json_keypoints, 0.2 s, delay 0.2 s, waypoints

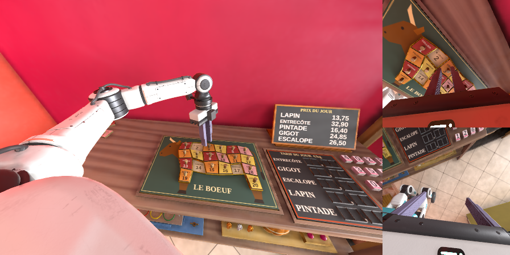R 335 -383 269, 0 0 -100, 0 -100 0, 128. L 526 243 58, -2 -17 -98, 100 -9 0, 28. Base. Head 36 38. Camera 140 50 468, 64 46 -62, 59 -81 0
{"right": {"points": [335.3, -382.5, 389.2, 335.4, -308.5, 269.2, 335.2, -456.5, 269.2]}, "left": {"points": [527.8, 264.1, 176.2, 549.8, 241.3, 58.0, 501.8, 245.4, 58.1]}, "base": [0.0, 0.0, 0.000], "head": [0.628, 0.663]}

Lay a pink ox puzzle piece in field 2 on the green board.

{"right": {"points": [334.2, -382.3, 388.8, 334.3, -308.3, 268.8, 334.1, -456.3, 268.8]}, "left": {"points": [497.7, 340.6, 186.2, 519.0, 317.4, 67.9, 471.0, 322.3, 68.1]}, "head": [0.626, 0.663]}
